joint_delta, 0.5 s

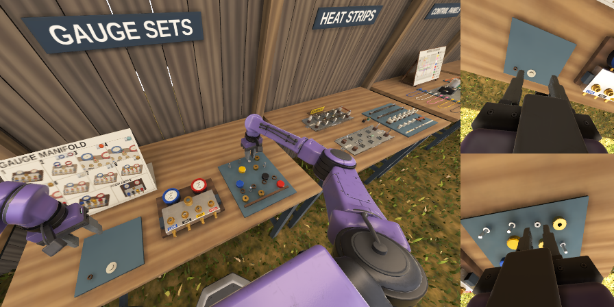R joints 70 48 107 71 -69 -107 53, 595 -351 46, -1 0 -100, 3 -100 0, 24. L joints 128 72 50 121 68 99 -155, 427 305 143, 0 0 -100, 19 -98 0, 50. Torso joints 784. Base. Camera 124 -32 643, 64 -28 -72, -40 -92 0

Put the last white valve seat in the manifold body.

R472490520488470517486500 L498500499500500497501500 T502 B500500500
